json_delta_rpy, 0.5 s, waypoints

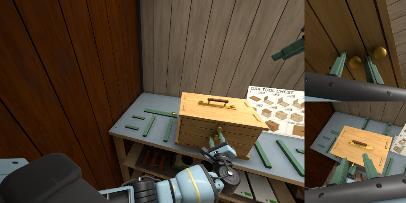R 662 -103 533, 46 51 -72, 75 -67 0, 34. L 654 -14 138, 96 27 0, 16 -58 80, 42. Base. Head 30 31. Camera 125 46 600, 74 44 -51, 51 -86 0

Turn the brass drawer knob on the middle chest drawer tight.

{"right": {"position": {"x": 0.0, "y": -0.2, "z": -0.1}}, "left": {"position": {"x": 1.7, "y": 0.3, "z": 0.4}, "rotation": {"roll": 0.7, "pitch": -0.2, "yaw": 0.0}, "grip": 0.00}, "head": {"pan": -0.1, "tilt": 0.0}}
